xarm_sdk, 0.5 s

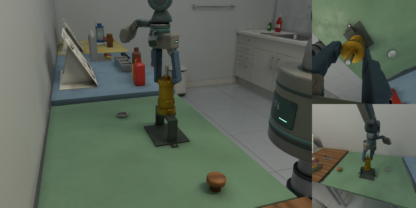R 567 -64 200, 1 1 -100, 78 -63 0, 58. Base. Camera 639 797 443, -7 -93 -36, -100 7 0
arm.set_servo_cartesian([567.1, -64.5, 200.2, -179.9, -0.8, 50.9])
arm.set_gripper_position(548)
base.move(0.0, 0.0, 0.0)

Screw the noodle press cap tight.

arm.set_servo_cartesian([546.0, -75.1, 199.8, -179.7, -0.2, 2.7])
arm.set_gripper_position(446)
